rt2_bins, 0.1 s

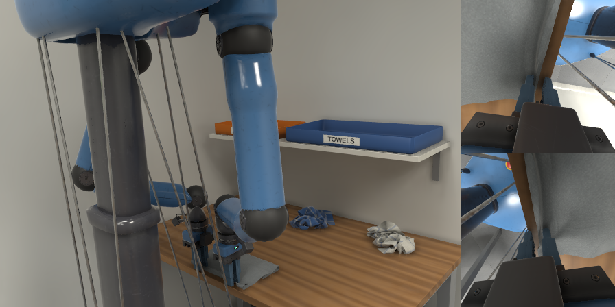R 198 -17 16, 1 0 -100, 100 0 1, 16. L 203 129 16, 0 0 -100, -100 0 0, 16. Camera -565 -805 623, 69 69 -20, 70 -71 -5

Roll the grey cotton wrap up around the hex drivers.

0 130 128 135 128 128 128 211 129 128 134 128 128 128 211
